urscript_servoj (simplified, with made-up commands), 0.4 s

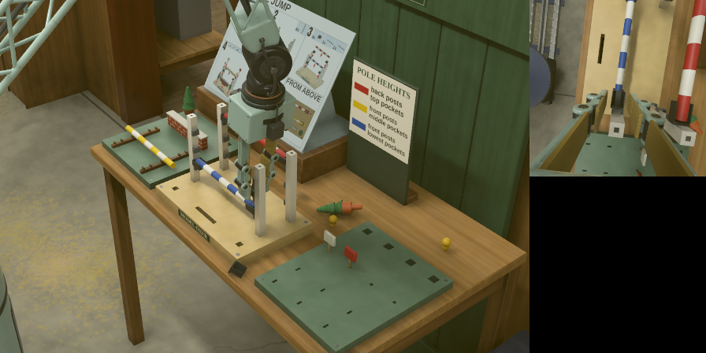R joints 1 45 114 22 23 69, 735 35 942, 0 14 -99, 100 0 0, 40. Torso joints 237. Camera -105 -1128 1938, 50 66 -56, 80 -60 -1
servoj([0.0194, 0.7787, 1.9831, 0.3756, 0.4060, 1.2044])
rq_move(197)
set_torso([0.237])

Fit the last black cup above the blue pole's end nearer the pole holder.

servoj([0.0008, 0.7529, 1.9812, 0.3552, 0.4294, 1.2454])
